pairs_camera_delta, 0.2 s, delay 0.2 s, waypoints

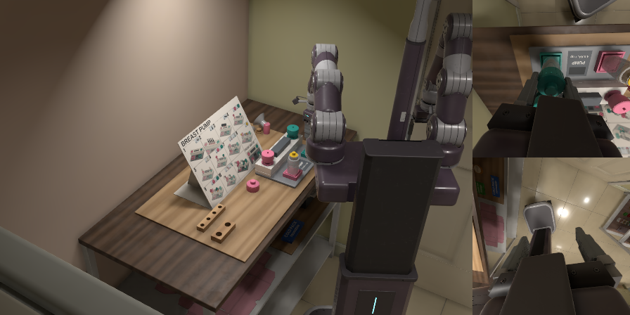R 696 -78 2015, 0 81 58, 100 3 -4, 94. L 325 -104 2311, 0 82 57, -69 41 -60, 50. Base. Camera 2250, 0 -81 -58

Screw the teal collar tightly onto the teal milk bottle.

R: position x=+0 y=+0 z=+0 | L: position x=+0 y=+0 z=+0 rotation rx=-0.1 ry=+25.9 rz=+18.0 grip=+10 | base forward=+0 left=+0 turn_left=+0.0
